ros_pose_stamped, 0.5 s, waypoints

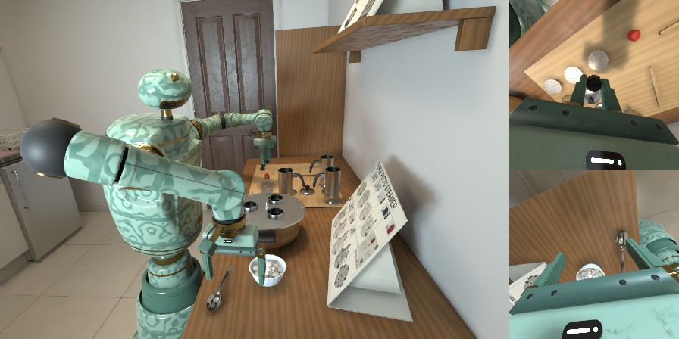R 364 -421 961, 0 0 -100, -99 10 0, 110. L 399 387 969, 0 0 -100, 70 71 0, 26. Base. Camera 474 -916 1388, -10 94 -33, 99 8 -6
right_pose: {position: {x: 0.3640, y: -0.4209, z: 0.9613}, orientation: {x: -0.669, y: 0.743, z: 0.000, w: 0.002}}
right_gripper: {position: 0.1100}
left_pose: {position: {x: 0.3986, y: 0.3865, z: 0.9689}, orientation: {x: 0.381, y: 0.925, z: -0.002, w: 0.001}}
left_gripper: {position: 0.0260}
base: {forward: 0.0000, left: 0.0000, turn_left: 0.000}

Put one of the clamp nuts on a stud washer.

right_pose: {position: {x: 0.3642, y: -0.4210, z: 0.9611}, orientation: {x: -0.671, y: 0.742, z: 0.000, w: 0.000}}
left_pose: {position: {x: 0.4074, y: 0.2297, z: 0.9888}, orientation: {x: -0.017, y: 1.000, z: -0.005, w: 0.001}}
left_gripper: {position: 0.0000}
base: {forward: 0.0002, left: -0.0005, turn_left: 0.001}
